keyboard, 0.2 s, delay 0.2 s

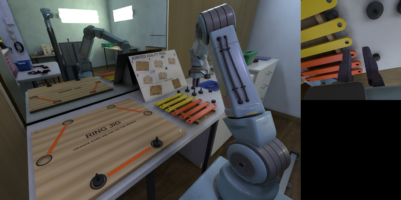R 259 308 796, -1 100 -1, 82 1 57, 19. Base. Camera 399, -1 44 90, 100 3 0

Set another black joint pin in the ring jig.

> d24 f8 w32
